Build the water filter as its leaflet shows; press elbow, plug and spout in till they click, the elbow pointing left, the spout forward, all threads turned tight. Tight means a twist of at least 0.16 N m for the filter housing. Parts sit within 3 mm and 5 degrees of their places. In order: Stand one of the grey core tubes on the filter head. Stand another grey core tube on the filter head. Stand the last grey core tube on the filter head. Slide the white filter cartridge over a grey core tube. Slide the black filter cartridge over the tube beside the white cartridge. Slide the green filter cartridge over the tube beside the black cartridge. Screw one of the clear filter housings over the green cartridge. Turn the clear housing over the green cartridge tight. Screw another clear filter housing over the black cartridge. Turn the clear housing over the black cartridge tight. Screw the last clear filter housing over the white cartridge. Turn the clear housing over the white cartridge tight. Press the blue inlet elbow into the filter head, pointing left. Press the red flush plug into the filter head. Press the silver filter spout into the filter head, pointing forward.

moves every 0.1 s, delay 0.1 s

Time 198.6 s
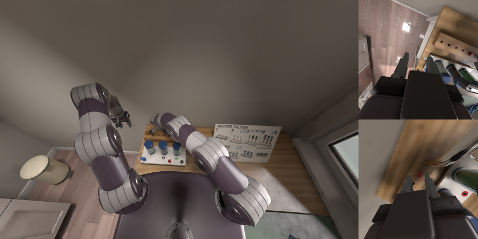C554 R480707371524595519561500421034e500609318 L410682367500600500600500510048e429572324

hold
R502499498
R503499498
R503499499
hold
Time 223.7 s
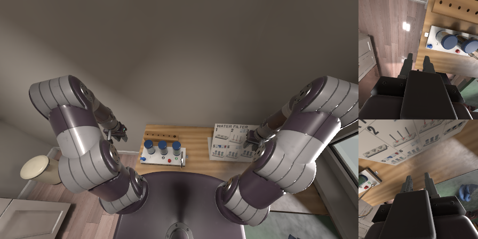C554 R597666323500600500595500469034e577547296 L417667334500600500600500495030e434550301

hold
hold
hold
hold
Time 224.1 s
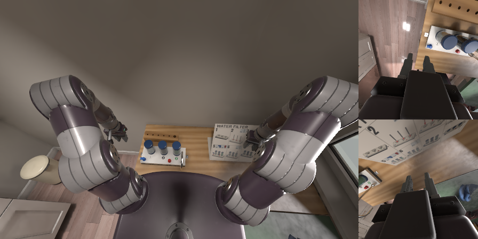C554 R597666323500600500595500469034e577547296 L418667334500600500600500495030e435550302

hold
hold
hold
hold
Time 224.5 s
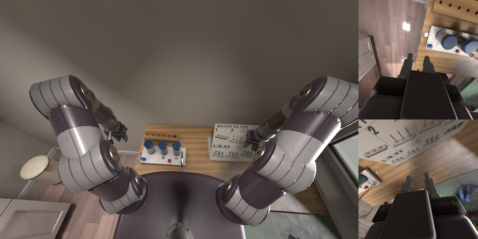C554 R597666323500600500595500469034e577547296 L418667334500600500600500495030e435550302

hold
